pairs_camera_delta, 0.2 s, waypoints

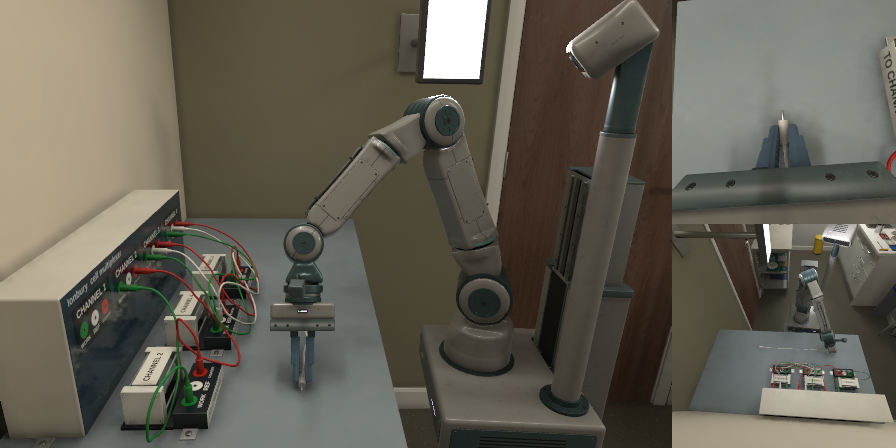R -58 259 819, 0 99 -16, -100 0 -4, 10. Base. Camera 530, 2 -95 -32

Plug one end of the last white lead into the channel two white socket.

position x=-7 y=-21 z=-6 grip=-10 | base forward=+0 left=+0 turn_left=+0.0
